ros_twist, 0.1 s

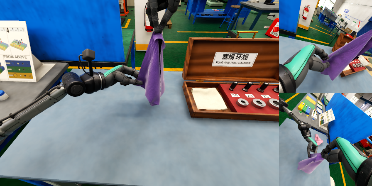R 504 -18 343, 4 12 -99, 33 93 13, 0, tips 16 42 125, 24 47 125, 8 51 126, -10 43 56, -22 42 51. L 515 35 153, 1 -92 -39, -100 -1 0, 4, tips 15 -37 124, 23 -57 125, 6 -56 125, -10 -40 66, -21 -39 60. Base. Head 4 36. Camera 149 6 443, 72 6 -70, 7 -100 -1

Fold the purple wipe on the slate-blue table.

right_twist: {linear: {x: 0.000, y: 0.000, z: 0.000}, angular: {x: 0.00, y: 0.00, z: 0.00}}
right_gripper: {position: 0.000}
right_thumb: {thumb_x: 0.000, thumb_y: 0.000, thumb_z: 0.000}
right_index: {index_x: 0.000, index_y: 0.000, index_z: 0.000}
right_middle: {middle_x: 0.000, middle_y: 0.000, middle_z: 0.000}
right_ring: {ring_x: 0.000, ring_y: 0.000, ring_z: 0.000}
right_little: {little_x: 0.000, little_y: 0.000, little_z: 0.000}
left_twist: {linear: {x: 0.000, y: 0.000, z: 0.000}, angular: {x: 0.00, y: 0.00, z: 0.00}}
left_gripper: {position: 0.000}
left_thumb: {thumb_x: 0.000, thumb_y: -0.016, thumb_z: -0.003}
left_index: {index_x: 0.000, index_y: 0.016, index_z: -0.002}
left_middle: {middle_x: 0.000, middle_y: 0.009, middle_z: 0.001}
left_ring: {ring_x: 0.000, ring_y: 0.000, ring_z: 0.000}
left_little: {little_x: 0.000, little_y: 0.000, little_z: 0.000}
cmd_vel: {linear: {x: 0.000, y: 0.000}, angular: {z: 0.00}}
head: {pan: 0.00, tilt: 0.00}
